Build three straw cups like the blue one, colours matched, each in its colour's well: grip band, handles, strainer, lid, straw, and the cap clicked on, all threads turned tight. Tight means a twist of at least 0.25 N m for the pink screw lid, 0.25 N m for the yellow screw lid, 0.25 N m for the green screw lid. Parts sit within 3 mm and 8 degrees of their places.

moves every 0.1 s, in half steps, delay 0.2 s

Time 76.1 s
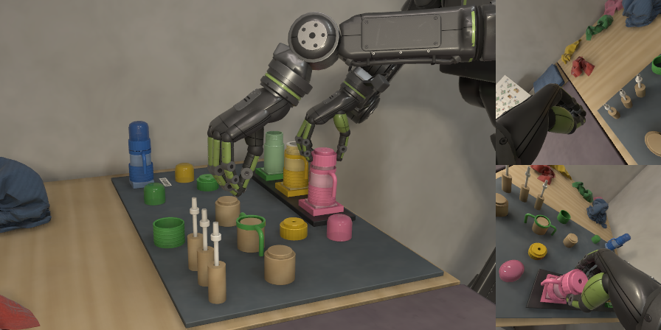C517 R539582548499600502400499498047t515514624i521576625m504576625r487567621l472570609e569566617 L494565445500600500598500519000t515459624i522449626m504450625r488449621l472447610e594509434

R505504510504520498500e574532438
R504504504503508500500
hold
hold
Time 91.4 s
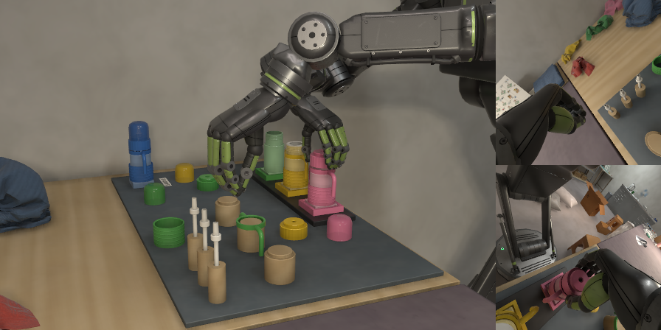C517 R539584548501600501579500438054t515511624i521579625m504579625r487579622l473582610e553549623 L494564445500600500598500519000t515459624i522449626m504450625r488449621l472447610e594509434

R501498501499506501500m500495500r500494500l500496500
R501498501500506500500i500501500m500495500r500494500
R501498501501504501500t500503500i499500500m500501500l500494500
R501500501501512501500t501518499i499493499m500498499
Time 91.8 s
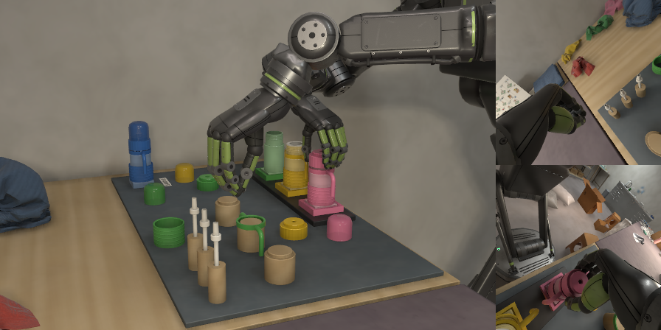C517 R539584548501600501576500435051t515509624i521575625m504574625r487573622l472577610e554550624 L494564445500600500598500519000t515459624i522449626m504450625r488449621l472447610e594509434

R503500500500528500500t503533494i499484497m500493498
R503500500500554500500t504541489i500478494m500488496e533512532
R503502500500582503500m500487496
R506502500500600503500t505540489i499476494m500485496r500498500l500497500
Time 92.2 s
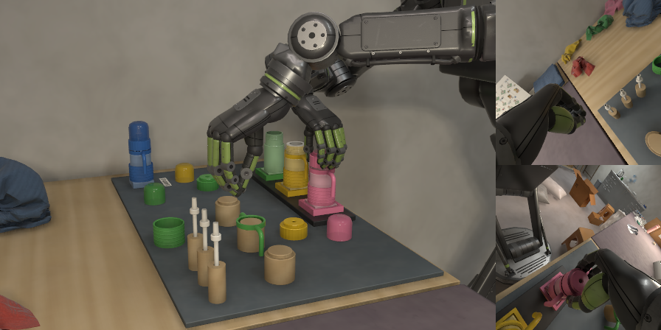C517 R539584548501600502565501424048t514513624i521576625m504575625r487570622l472572610e555550626 L494565445500600500598500519000t515459624i522449626m504450625r488449621l472447610e594509434

R506504500499606501500e556518545
R504504498499606501500i499476494
R503504497501606501500e557542500
R504506496501608501500
